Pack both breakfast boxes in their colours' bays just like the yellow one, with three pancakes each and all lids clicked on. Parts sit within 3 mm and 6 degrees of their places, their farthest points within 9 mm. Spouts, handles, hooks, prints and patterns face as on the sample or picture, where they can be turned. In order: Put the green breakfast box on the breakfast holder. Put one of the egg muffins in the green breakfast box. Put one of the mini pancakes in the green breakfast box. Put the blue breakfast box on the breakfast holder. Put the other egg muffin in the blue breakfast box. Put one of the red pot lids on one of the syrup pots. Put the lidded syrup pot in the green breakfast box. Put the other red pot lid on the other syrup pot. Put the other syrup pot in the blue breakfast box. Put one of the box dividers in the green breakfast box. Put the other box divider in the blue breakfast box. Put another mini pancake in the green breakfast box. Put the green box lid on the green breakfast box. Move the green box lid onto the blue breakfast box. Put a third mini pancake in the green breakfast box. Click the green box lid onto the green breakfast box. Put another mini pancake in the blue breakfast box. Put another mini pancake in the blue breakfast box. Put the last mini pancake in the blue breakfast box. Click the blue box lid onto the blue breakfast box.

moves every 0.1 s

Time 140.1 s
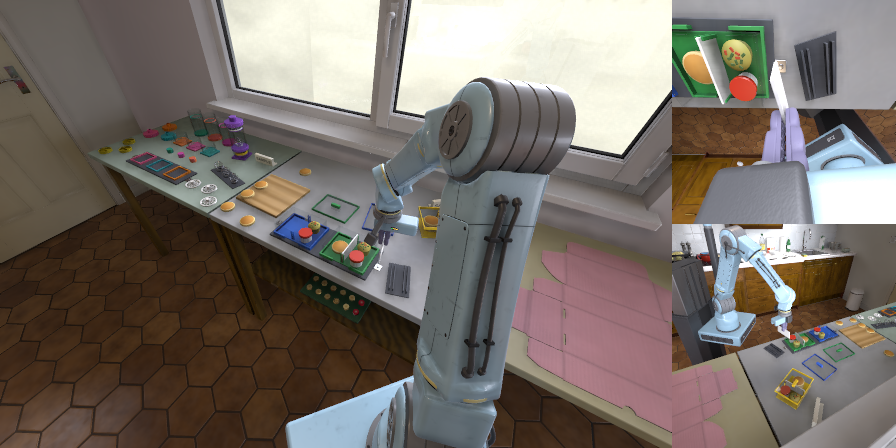C542 R534634386502600502595499468002e544531323 E482542

R458495527501504499500
R458498528501505500500e484512522
R457500528502505499500e483515524
R457501528502504499500e479516524
R457500528501504499500
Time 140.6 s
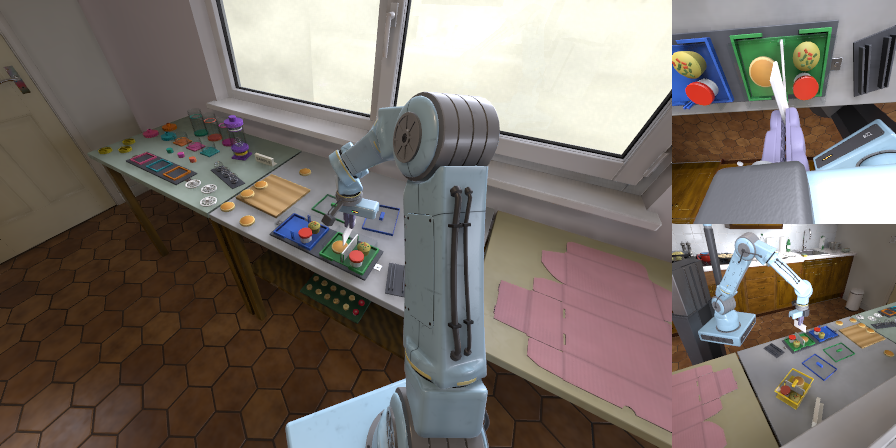C542 R511633400504600504592498461002e534538335 E482542

R457500528501505499500
R457500528501505499500
R457500527502504500500
R459502528502504499500
R458504528501504499500
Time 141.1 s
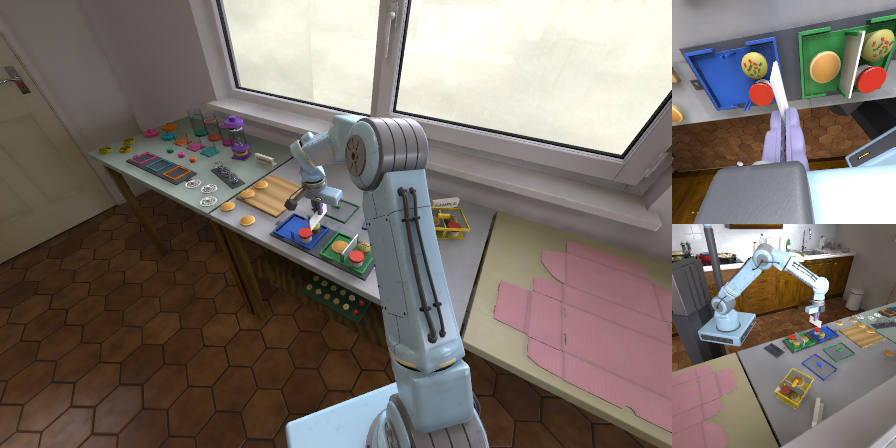C542 R488633416506600506588497453002e519550347 E482542

R460509527501504499500
R467514523501504499500
R480516515501503500500
R491515507
R499509502
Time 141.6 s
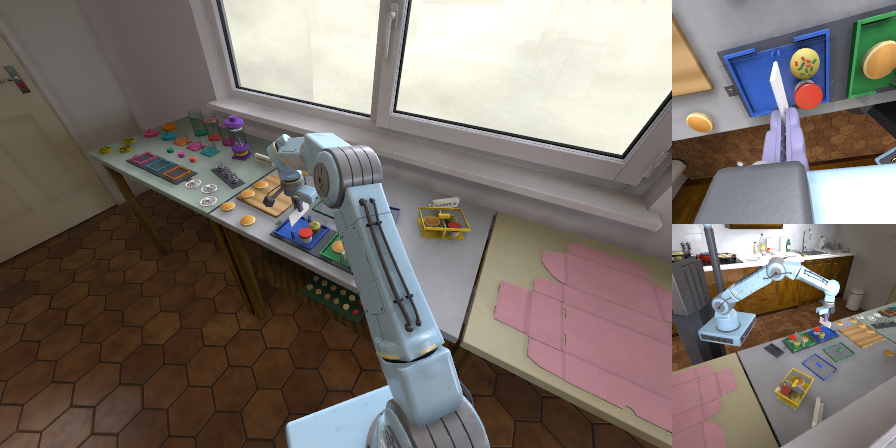C542 R474639426507600506585497448002e508564355 E482542

R499504501
hold
R500500500
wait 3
R501502500
R502503500500500502500
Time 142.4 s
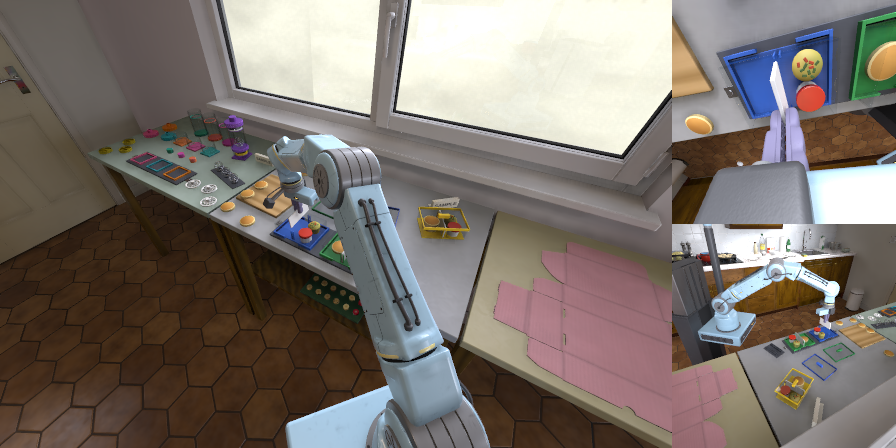C542 R474641426507600506585497448002e507565356 E482542

R502505500499500504500
R502505500
R501506501
R500505500
R499503499
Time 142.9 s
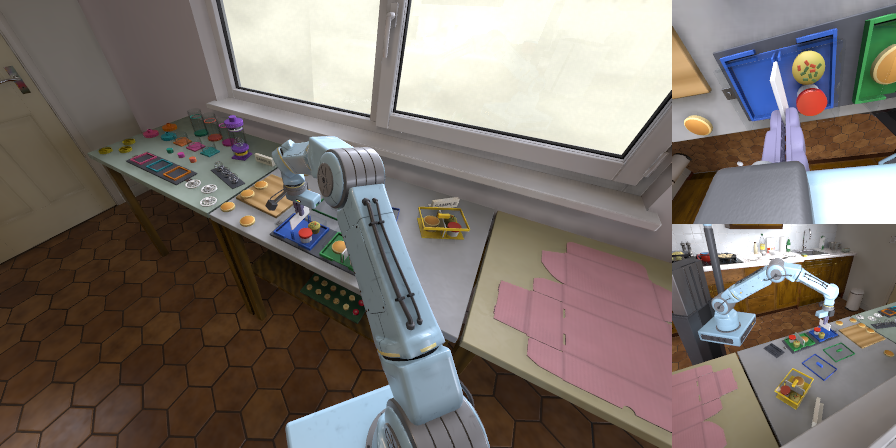C542 R474643426504600505585500448002e509566357 E482542

R499502498
R499502499498500501500
R499503499497500502500
R500504500496500503500
R500504500496500503500
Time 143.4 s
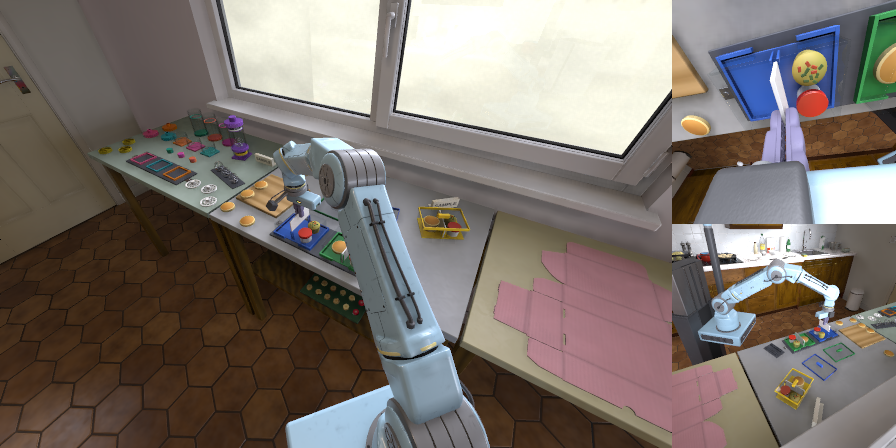C542 R474645426501600502585500448002e510567358 E482542

R500505501
R500505500
R500506500
R500507499
R500507499
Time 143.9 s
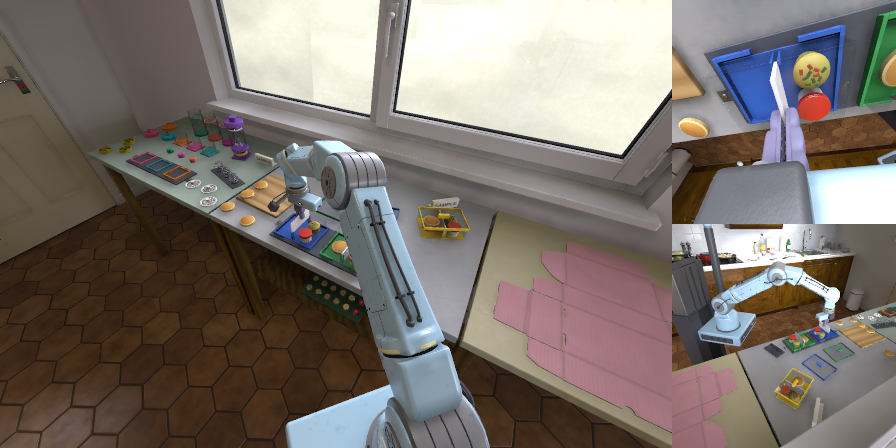C542 R474647426500600500585500448002e510569359 E482542

R499506499
R500498499
hold
R500497499
hold
hold
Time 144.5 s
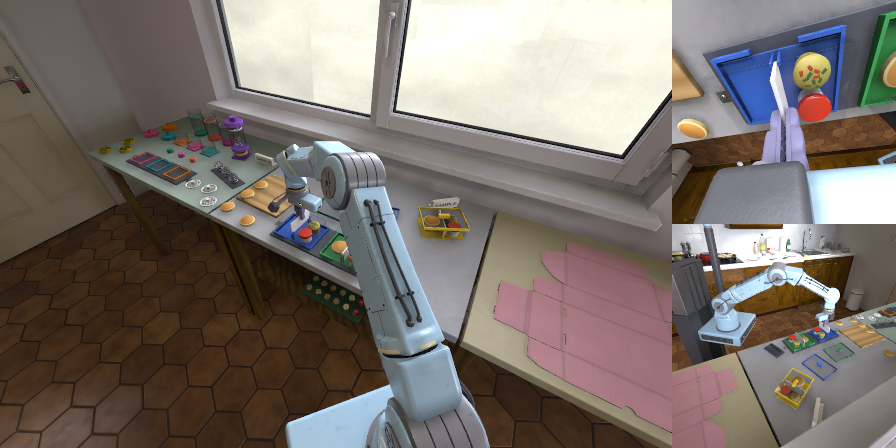C542 R474648426500600500585500448002e510569359 E482542

hold
R499501499
R499503499
R499505499
R499506499
R499506499
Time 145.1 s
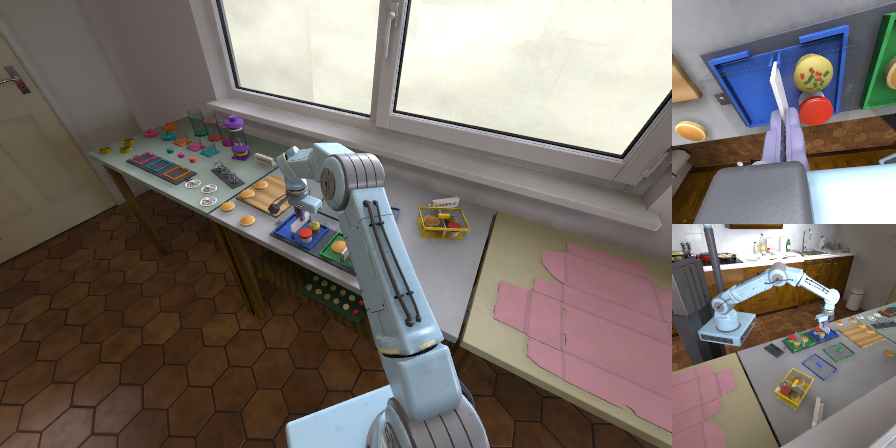C542 R474650426500600500585500448002e510570360 E482542

R500507499
R500507499
R499507499
R499506499
R499506499
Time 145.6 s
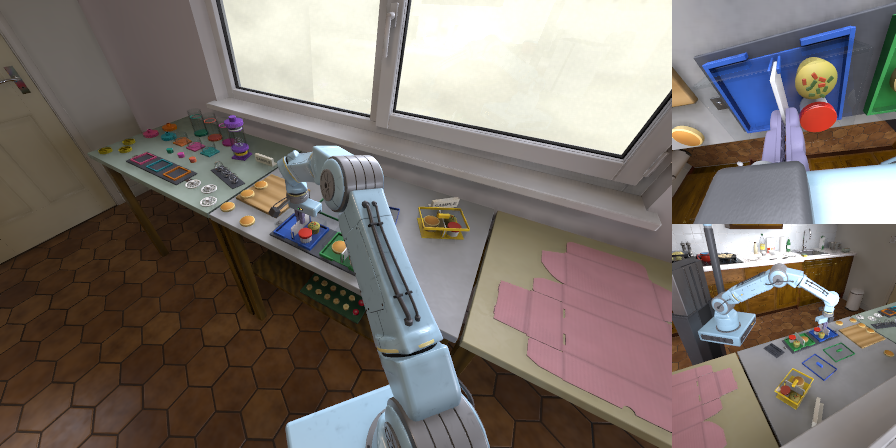C542 R474653426500600500585500448002e510571360 E482542

R499507499
R499507499
R499505499
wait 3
R500500500
hold
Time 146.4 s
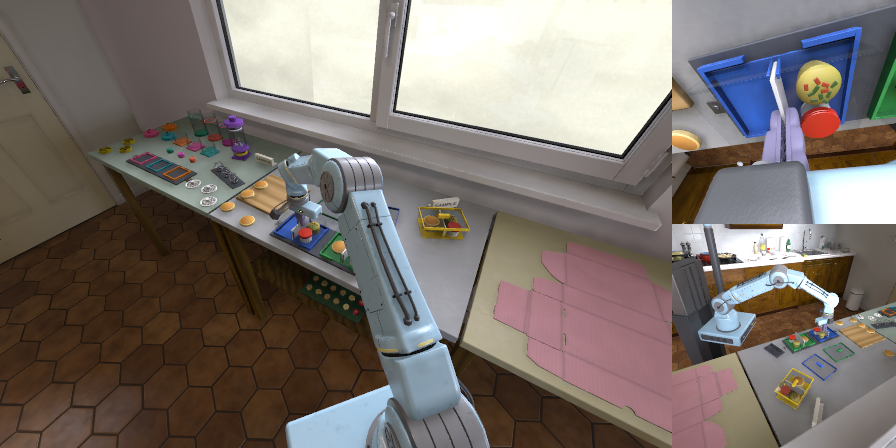C542 R474655427500600500585500448002e510572361 E482542

hold
hold
R500500500500500500510
R500500500500500500503
R500499500
R499498500
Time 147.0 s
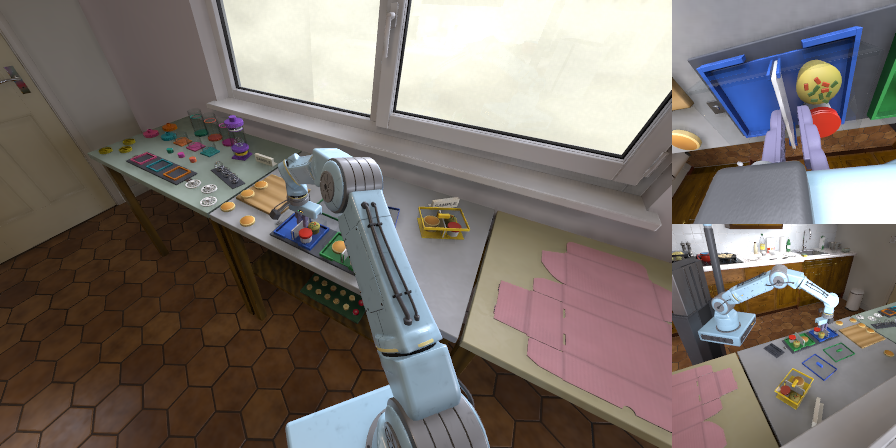C542 R474655427500600500585500448010e510572361 E482542

R498495500
R499487500500499500500
R499481500499495500540
R495482500498484501540
R490488500497474501540
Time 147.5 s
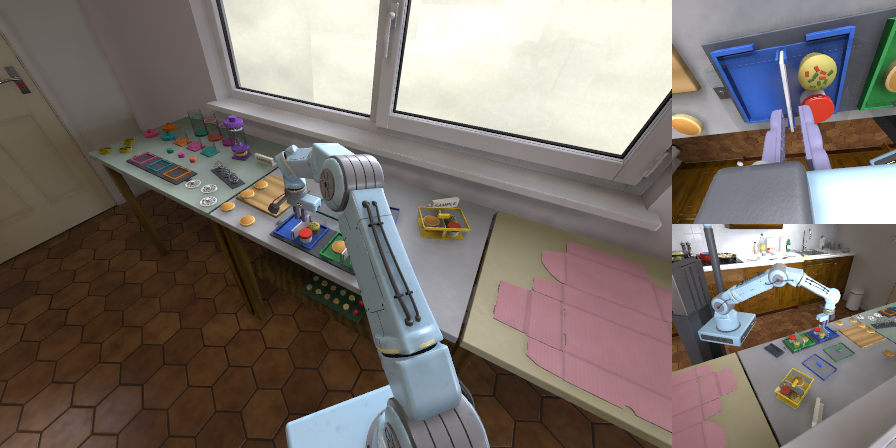C542 R473648427499600498591500458021e510571360 E482542

R487493500496471501540
R485495499496470501530
R484496500496468500500
R484497500496469500500
R484499499495469499500
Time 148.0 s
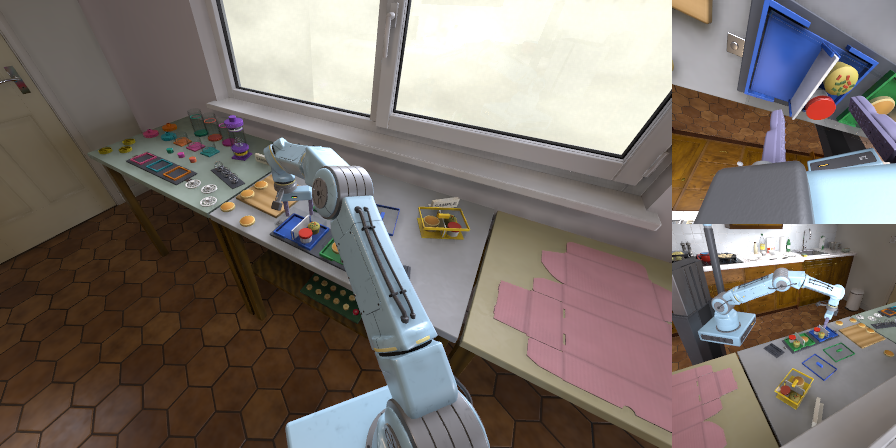C542 R465645426502600491599500513065e505579363 E482542

R485499499496469499500
R485499500496469498500
R485499500496468498500
R485500499497469498500
R487500497497469497500
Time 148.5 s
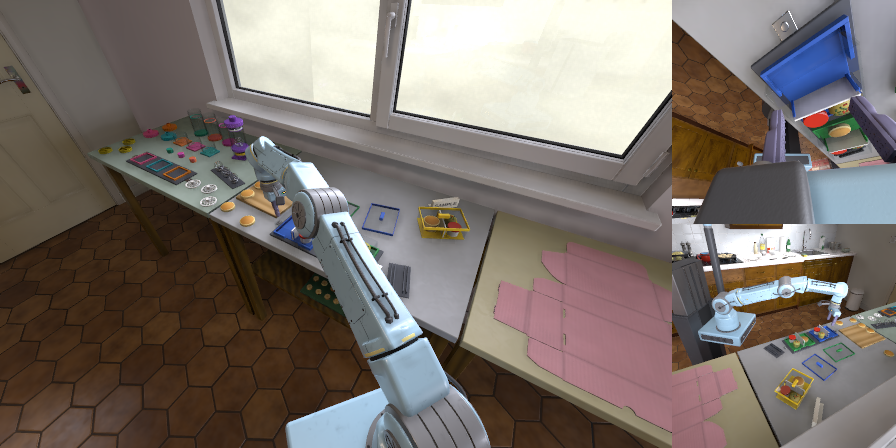C542 R457644426512599487576499565065e494592363 E482542

R489500495497469496500
R490501494497468496500
R490499495498469497500
R489500496499469497500
R489501498499469496500
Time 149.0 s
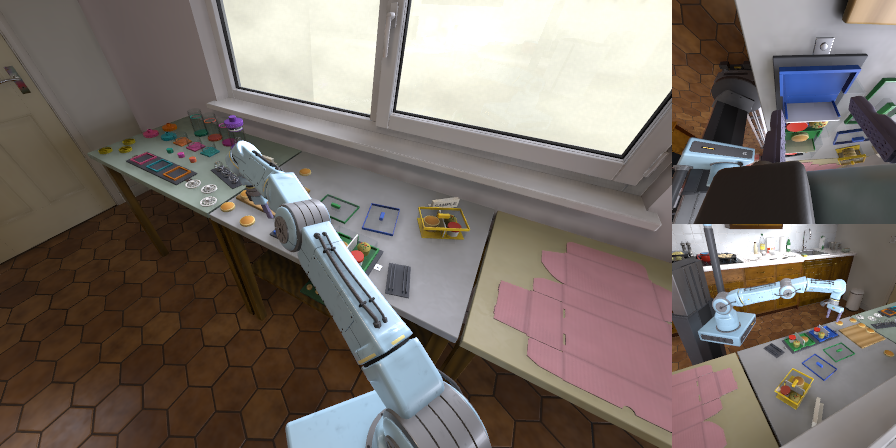C542 R451644424524597494527499596065e485596360 E482542

R488501500500470495500
R487502502500470496500
R486502503500469496500
R484503506501469496500
R483505507502470496500
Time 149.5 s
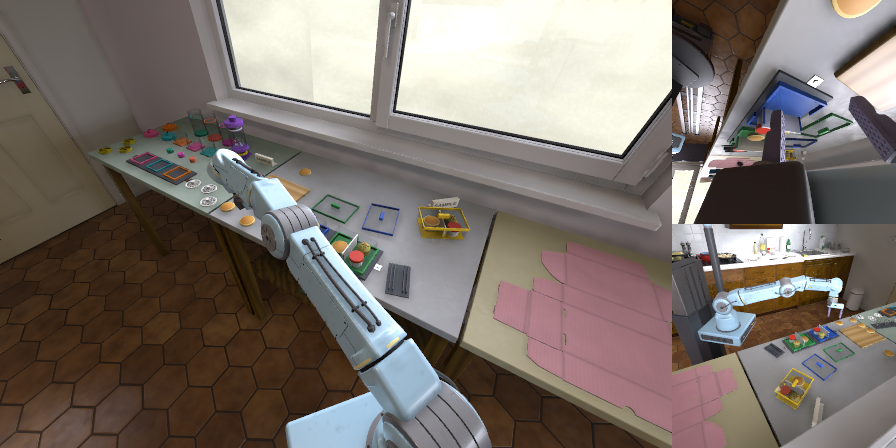C542 R444645425531594511470499595065e479598356 E482542

R483506509502469496500
R482506511502469497500
R481508514503469497500
R482509515503469497500
R484511514503470497500
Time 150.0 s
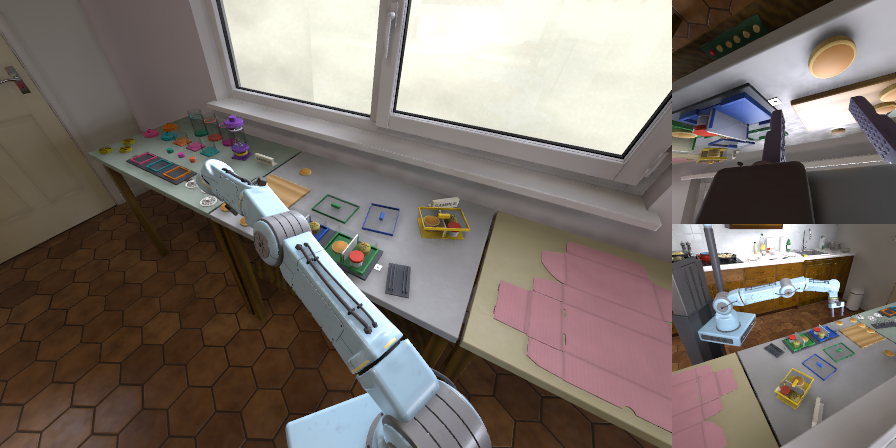C542 R434649431525591532422500562065e475600354 E482542

R488512514504470498500e512489506
R493513512504470499500
R496511509504473500500
R498511507503481500500
R500510507502489500500
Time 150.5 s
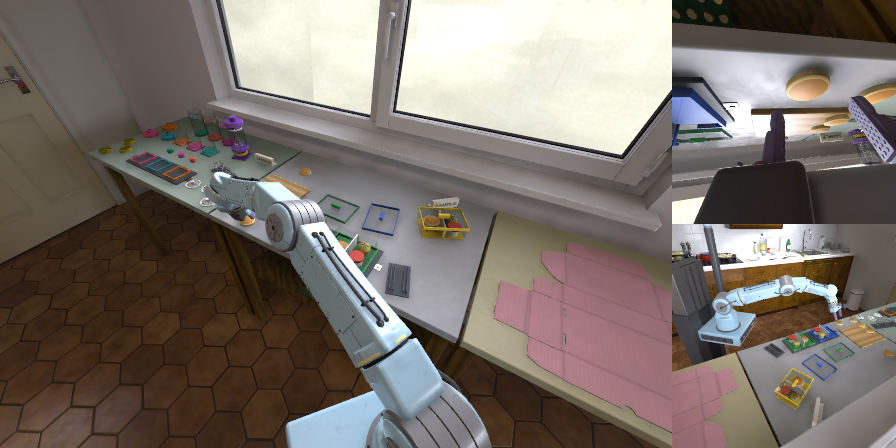C542 R430655437508588546402500518065e483594358 E482542

R500508504500495500500
hold
R501500501
hold
hold
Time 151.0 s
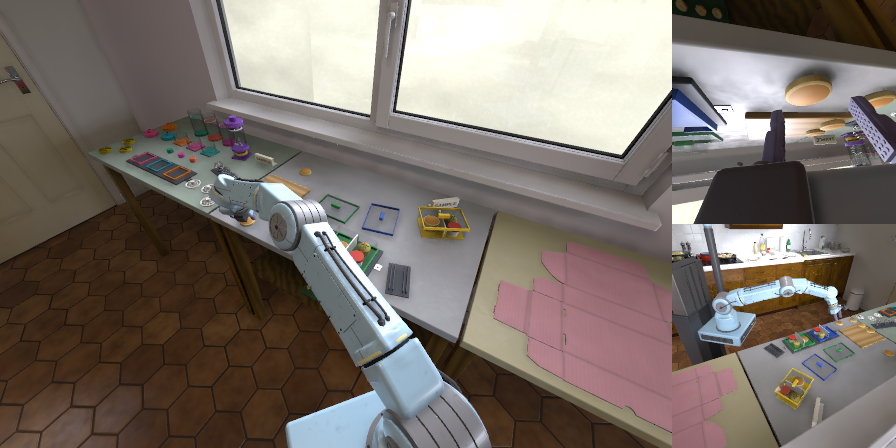C542 R430657438506588547401500513065e483595358 E482542

hold
R501506503
R501511506
R501514508
R501513507
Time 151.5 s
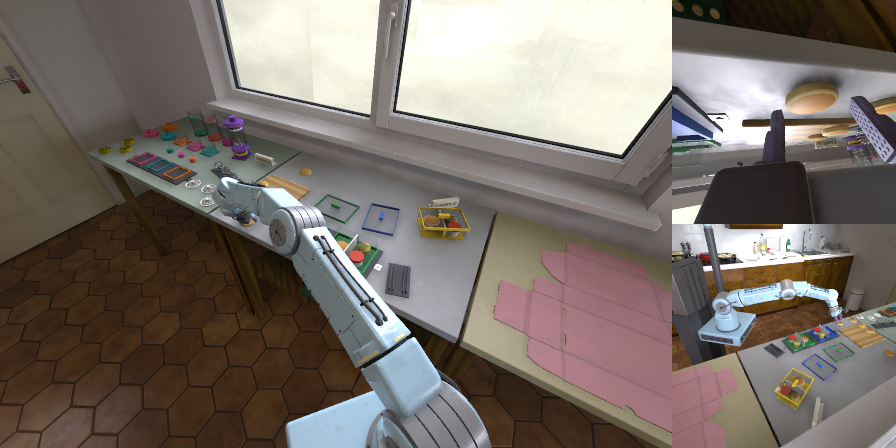C542 R431662441506588547401500513065e483599359 E482542

R500509505
R498504502
hold
hold
R500501500500500500488
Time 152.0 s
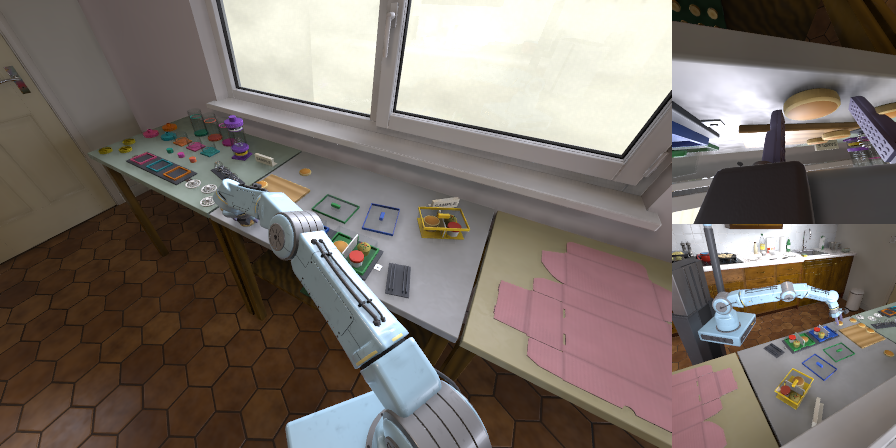C542 R430664441506588547401500513065e482603359 E482542

hold
hold
hold
hold
hold
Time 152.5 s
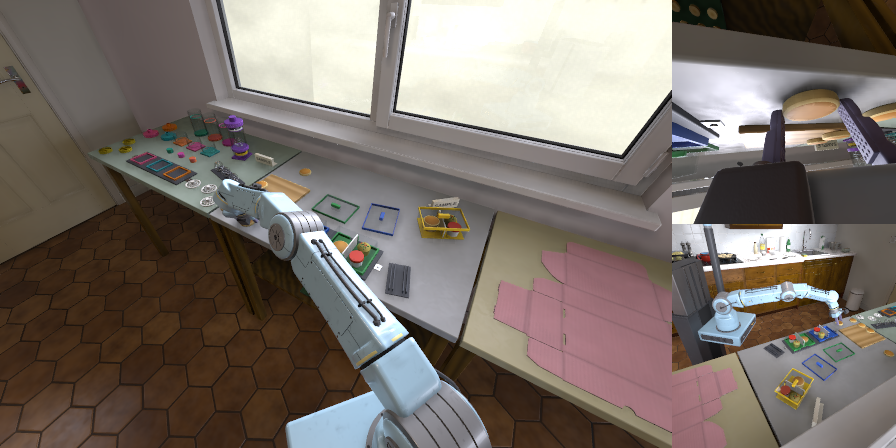C542 R430664441506588547401500513054e482603359 E482542

R501489500500504500500
R503476499500510500500
R508463496501518500500
R515457492500526500500
R526459487500530500500
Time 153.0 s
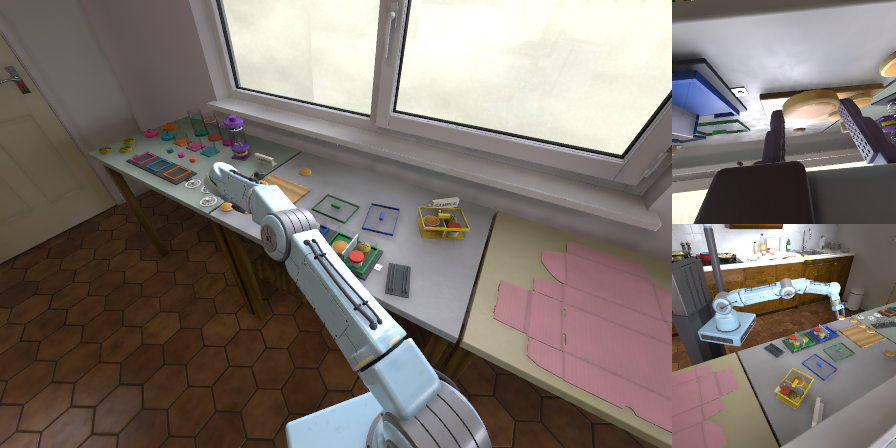C542 R435648439520588543410499543054e479600357 E482542

R535467481500532500500
R544479477500532500500
R548489474500532500500e526455498
R551496473499533500500
R550499473499532500500
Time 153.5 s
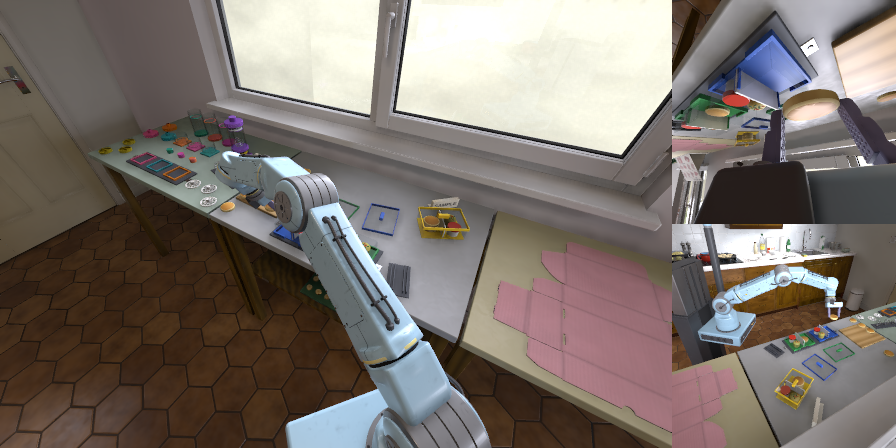C542 R459640426540588524449499586054e489578354 E482542

R550501472499532500500
R549501472500532500500
R550501472500533500500
R548501472499532500500
R547501472499531500500
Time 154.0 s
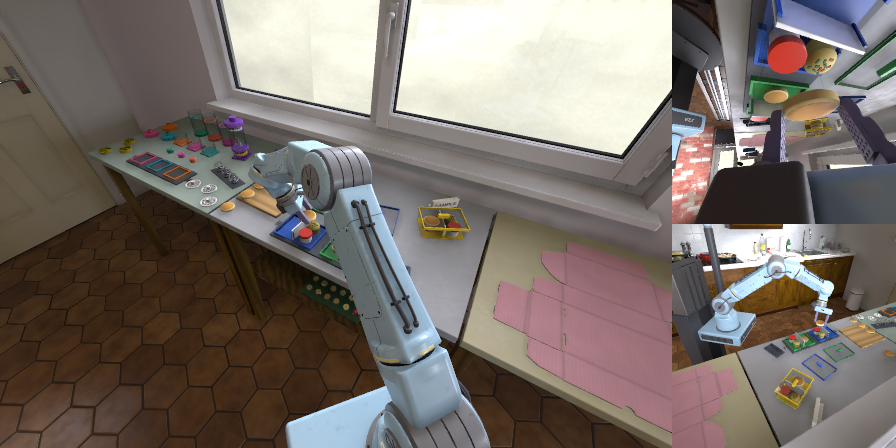C542 R485640411546589498506499600054e503563352 E482542

R547503472499532500500
R546508473499531500500
R541513476499529500500
R526516484500520500500
R512516493500511500500
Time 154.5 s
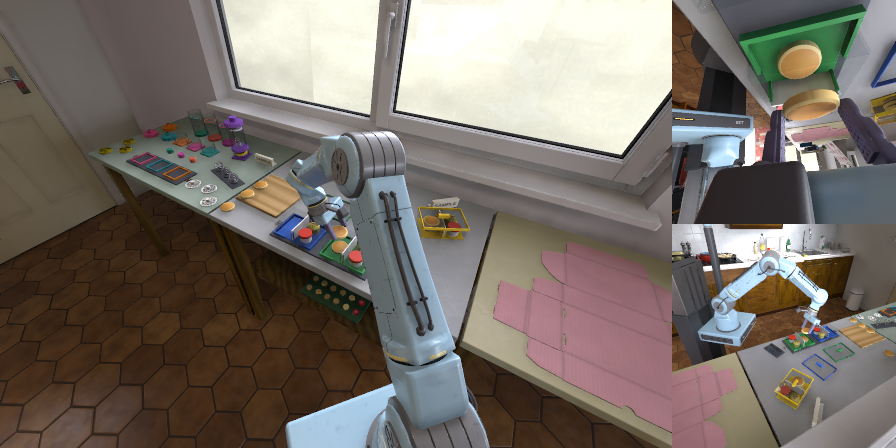C542 R504646399540589477551499586054e515556351 E482542

R504512498500505500500
hold
R500501499
hold
hold
hold
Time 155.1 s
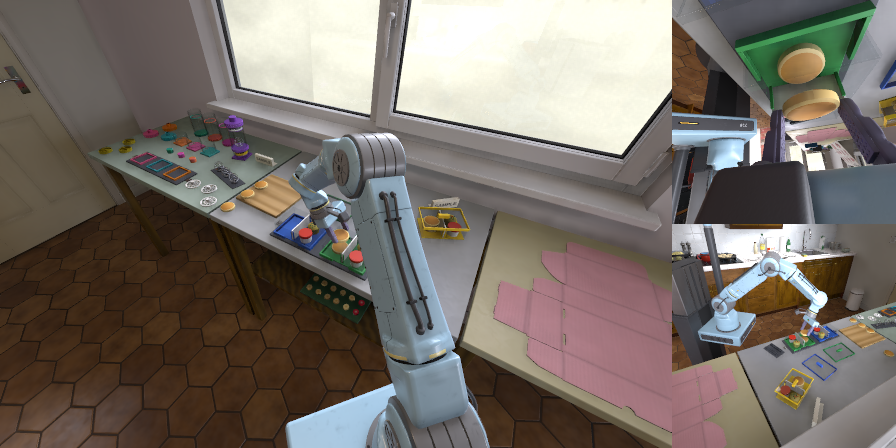C542 R504648399539589476553499585054e516557352 E482542

R500503500499500498500
R499506500499499496500
R499515500
R500521500e500511509
R500520500
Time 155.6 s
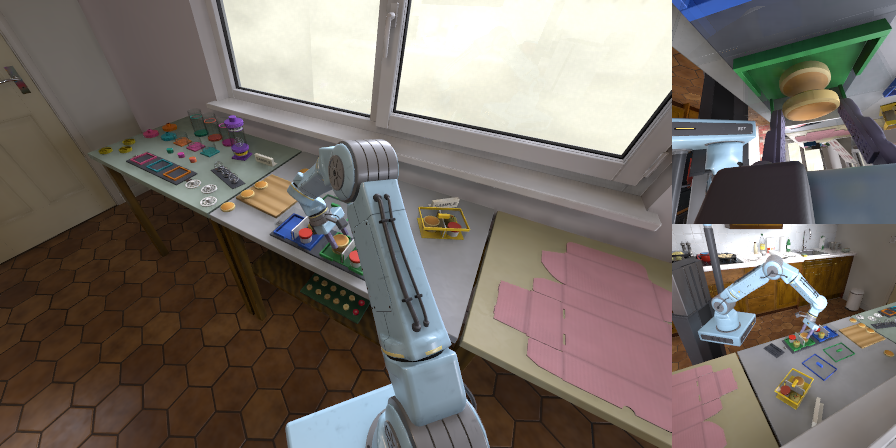C542 R504655399542587475553498585054e514561355 E482542

R500515500
R500509500
R500506500
R500502500
R500501500500500500503
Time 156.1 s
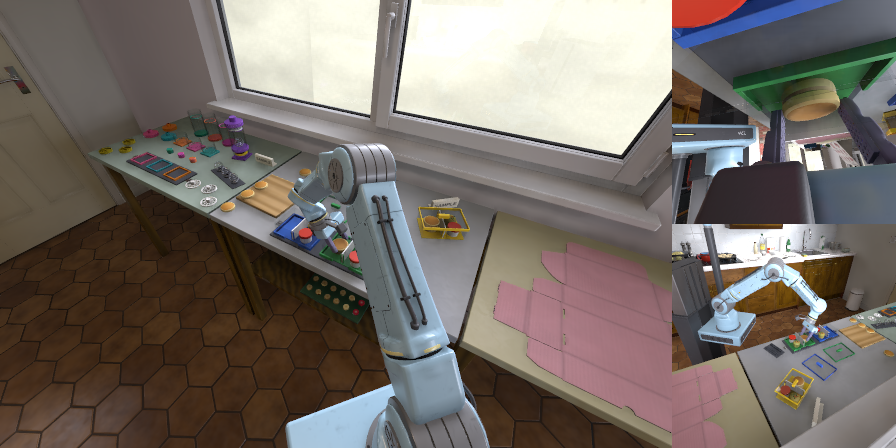C542 R504659399542587475553498585054e514564357 E482542

hold
hold
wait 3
R499498500501500500503
R499496499
R499489499
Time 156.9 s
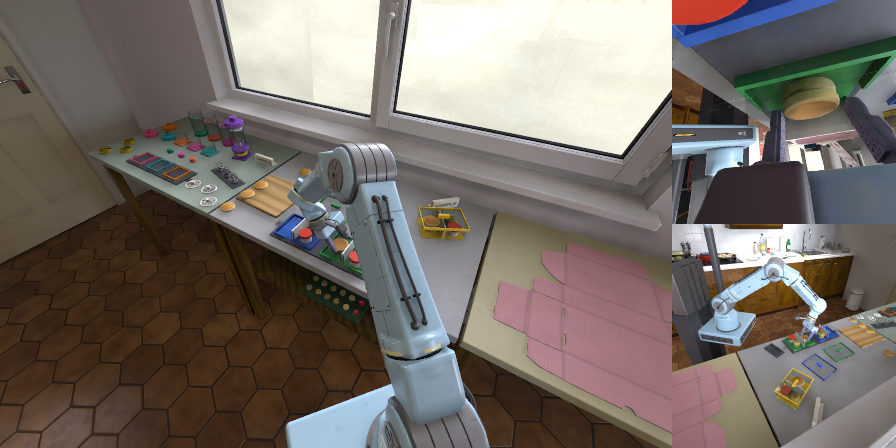C542 R504658399542587476553498585060e514563356 E482542

R499481501500500501466
R500473510502500504500
R501470520504500507500
R501478534506500511500
R500489545508500514500
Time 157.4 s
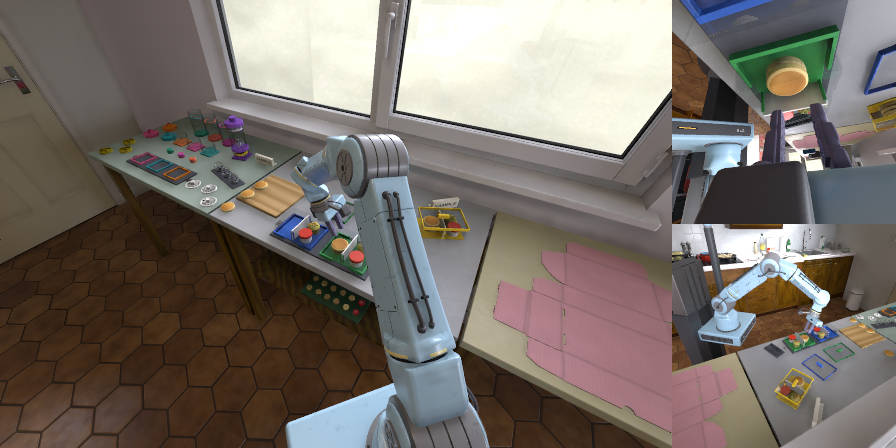C542 R504645407533592481553498585026e518559354 E482542

R502498551509501515500
R502500552509501515500
R501501552509500515500
R501502552509500515500
R501504552509501515500
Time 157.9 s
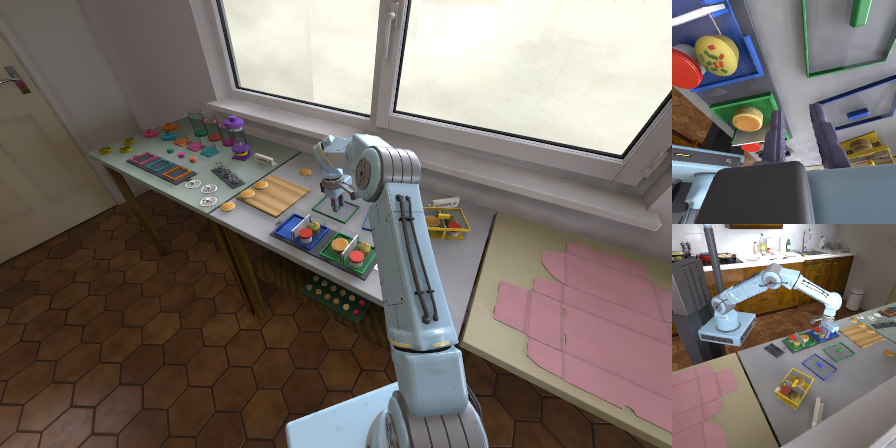C542 R505644434507600497554499584026e527570363 E482542

R500507551509501515500
R498512547509500514500
R497517541508500513500
R497520527506501509500
R497517512503501505500
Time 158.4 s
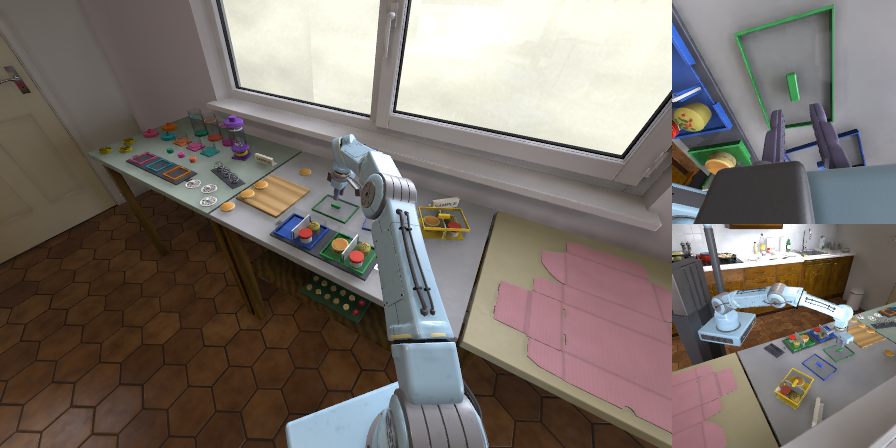C542 R504651456484598510555500584026e531590373 E482542

R497510504
hold
R499502500
hold
hold
hold
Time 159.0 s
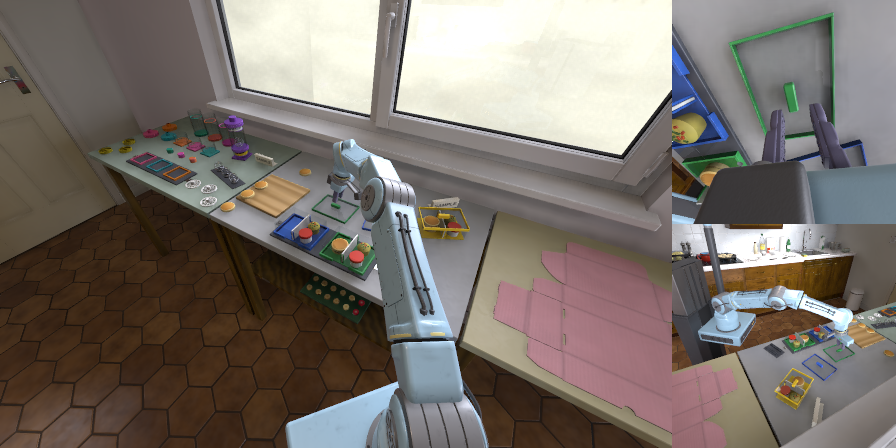C542 R503654458483598511555500584026e531592374 E482542

R499508501
R498516502
R497521502
R498519502
R499512503
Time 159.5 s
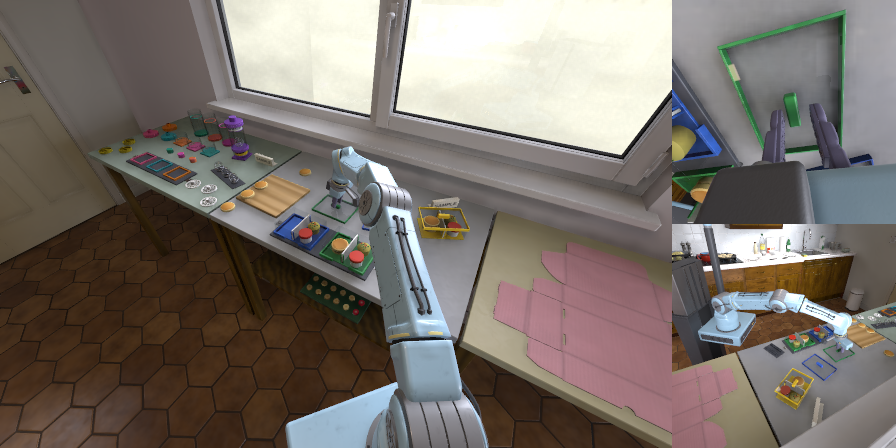C542 R502661458483598511555500584026e530597375 E482542

R500505503
hold
hold
hold
R500500500500500501474
hold
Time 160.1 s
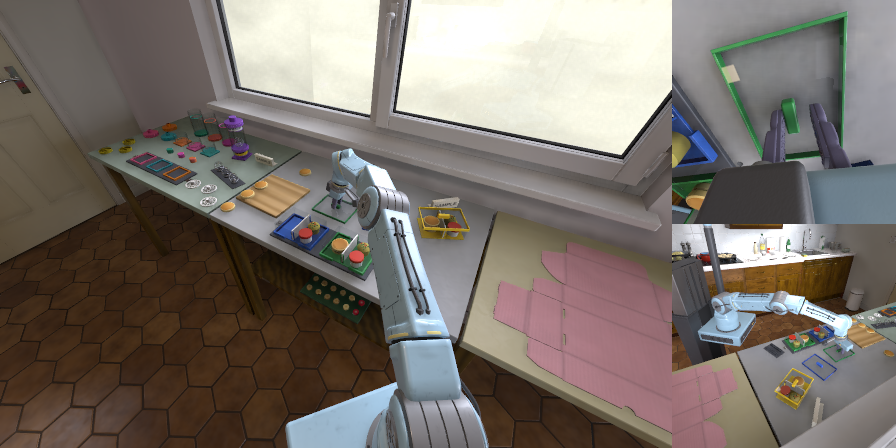C542 R502662459482598511555500584025e530599375 E482542

R501500500
hold
hold
hold
hold
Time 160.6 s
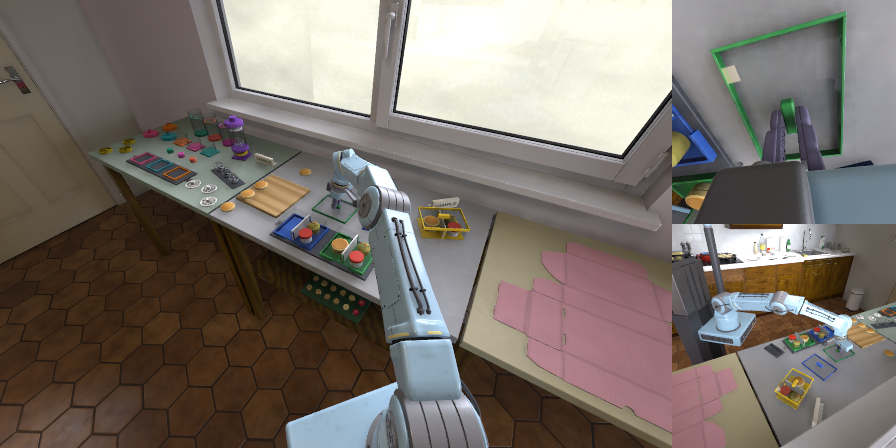C542 R503662459482598511555500584012e530599375 E482542

hold
R500491500500501500500
R500480500500504500500
R501466497500512500500
R501460493500520500500
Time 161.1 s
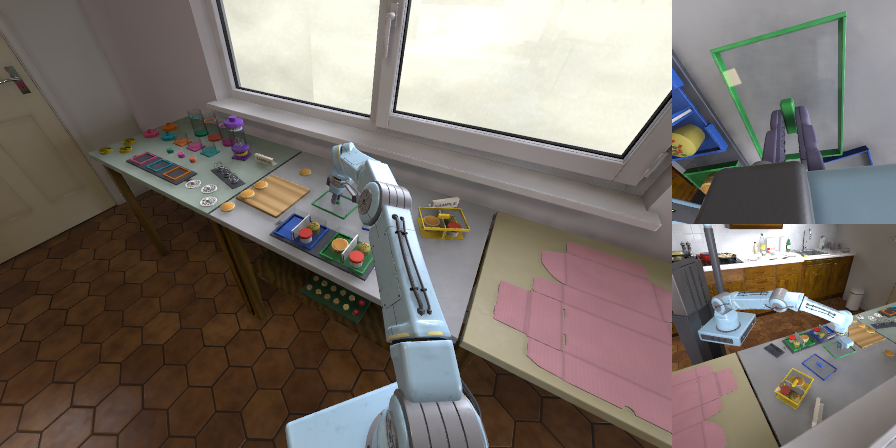C542 R503655459483598513562500579012e530593374 E482542

R503456484500525500500e507449481
R504461475500526500500
R506470467500526500500
R506480460499526500500
R507490456499526500500
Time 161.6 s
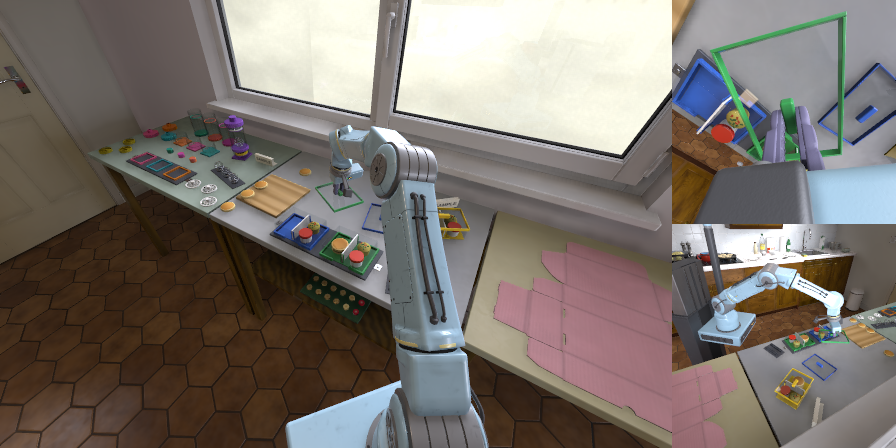C542 R505636444490598520591500541012e533564360 E482542

R508496453499526500500
R507499452499526500500
R508500451499527500500
R508501450500527500500
R508502451500527499500
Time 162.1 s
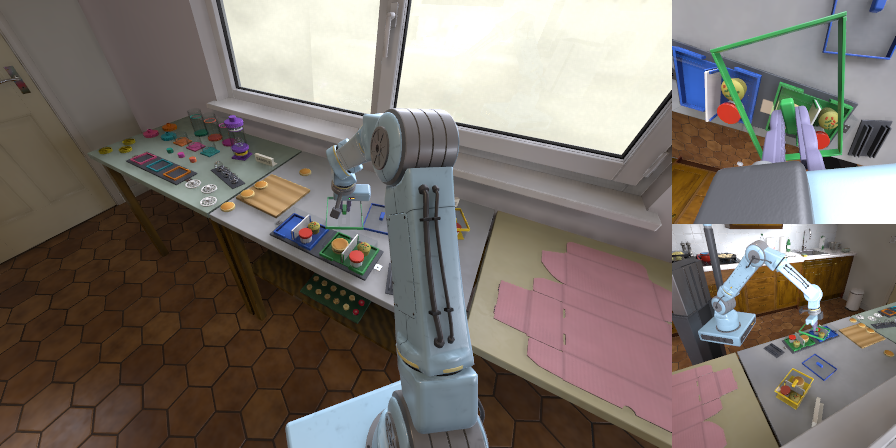C542 R509635418500598522600501493012e529543341 E482542

R508507453499526499500
R507510457499524500500
R506513472499518500500
R503514488499510500500
R501512498
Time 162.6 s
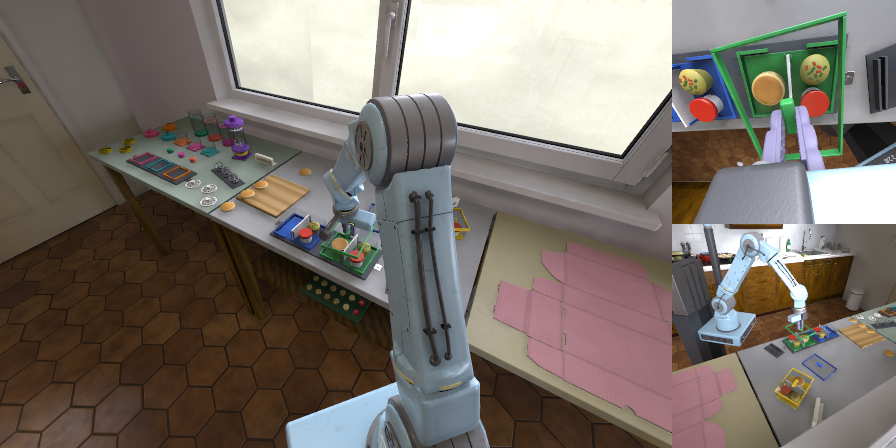C542 R513641400508598520590501457012e523537331 E482542

R501506500500501500500
hold
hold
R499504500
R499509500
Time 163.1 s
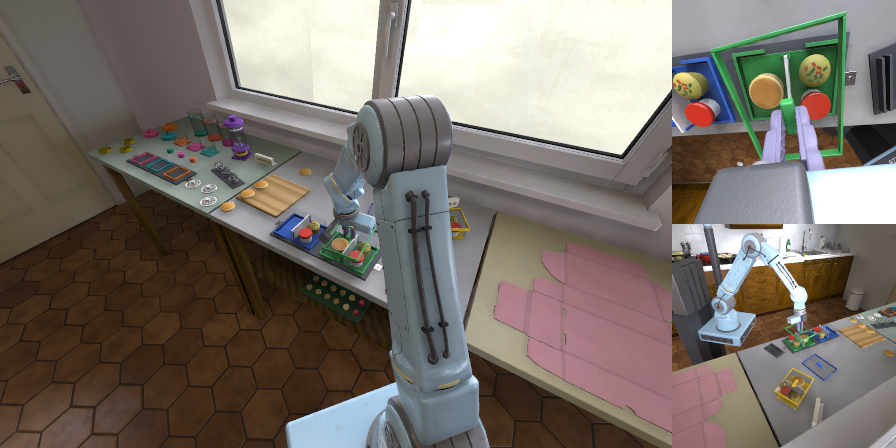C542 R513643400508598520590501456012e522538332 E482542

R500513500
R500514500
R500511500
R500506500
hold
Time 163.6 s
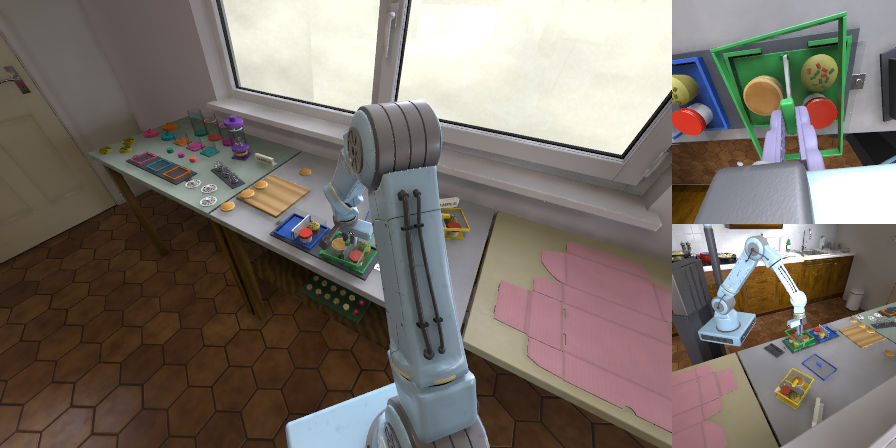C542 R513648400508598520590501456012e521540335 E482542

R500502501500500500514
hold
hold
hold
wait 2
R499499500
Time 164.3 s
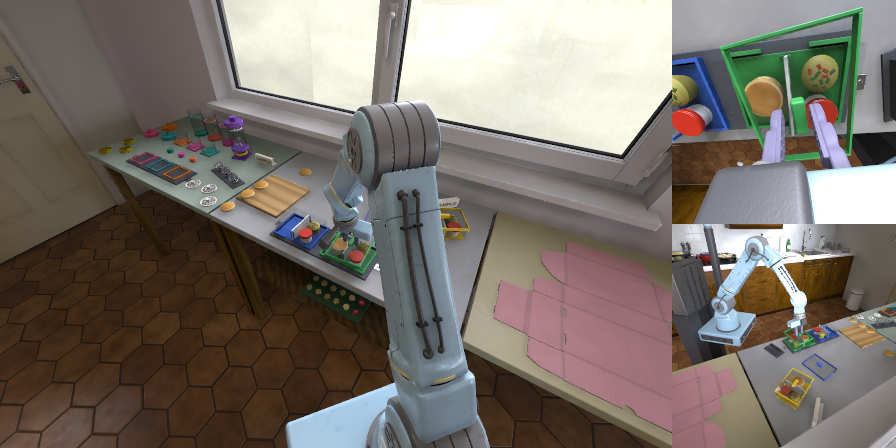C542 R513649400508598519590501456026e521541336 E482542

R498496500
R498489500500500499500e502496495
R498483499498499497500e501494493
R496485496495497492500e492498495
R492491494494495488500
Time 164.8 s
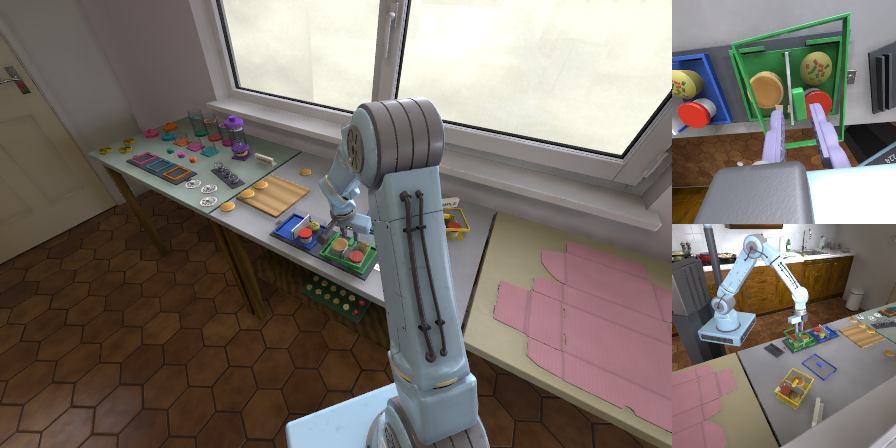C542 R511643400513598516591495458026e519539333 E482542

R489495493493494485500
R489498492493494485500
R488500492493493484500
R488500492493493484500
R488500492494494484500
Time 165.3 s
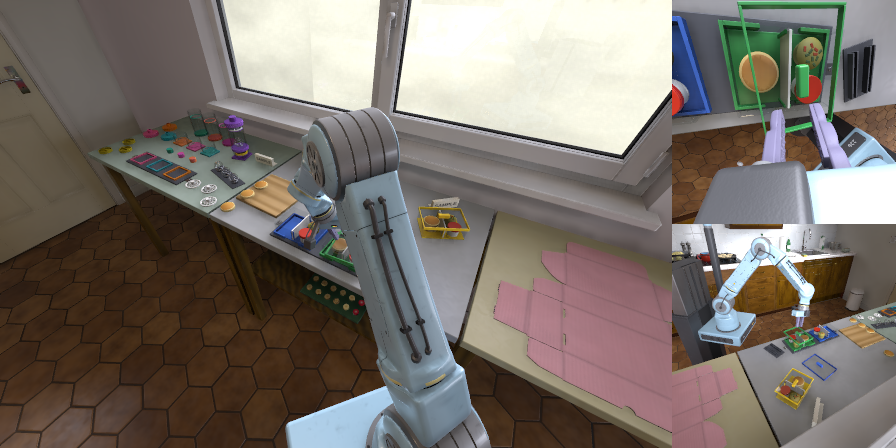C542 R505642395539592507589464472026e507543333 E482542

R488501492494494484500
R488501493495494484500
R489500493495493484500
R488500493496493484500
R488500493497494483500
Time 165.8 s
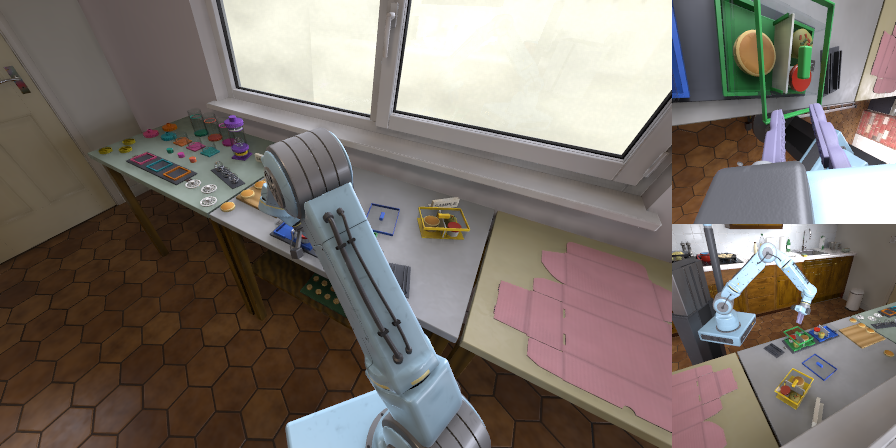C542 R499642391564577505577437487026e492550333 E482542

R488500494497494483500
R488501493497494483500
R489502494498494483500
R488503494499493483500
R489504494499493483500
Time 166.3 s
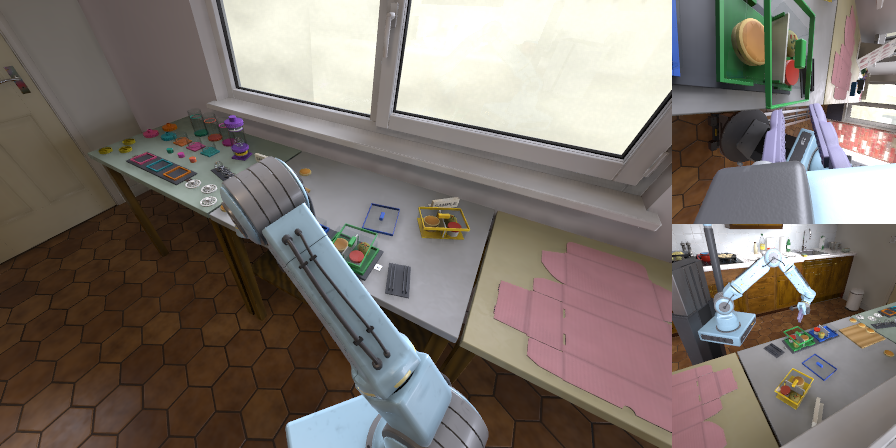C542 R493642388584553511554416497026e477560330 E482542

R489505495500494483500
R491507496501494483500
R493510496501493483500
R496511498501493483500
R498512500501494483500
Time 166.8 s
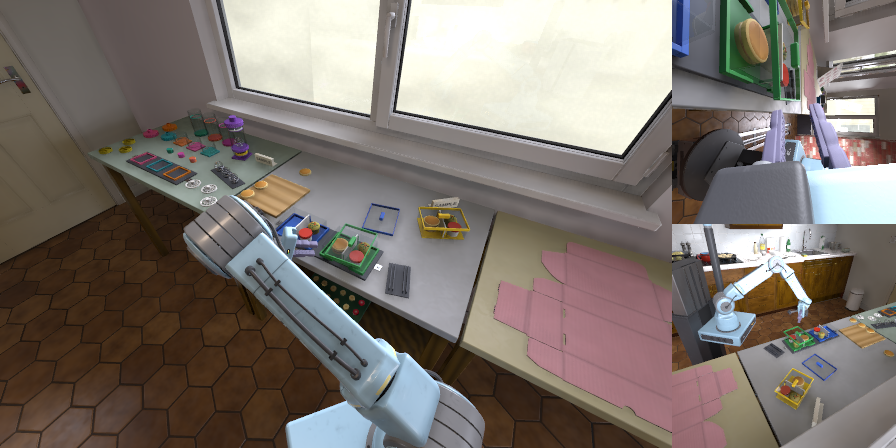C542 R488646386594525522525403502026e463573326 E482542

R500512500502494484500
R501512501503494485500e484528497
R502510501502496489500
R502509502501497493500
R502505501
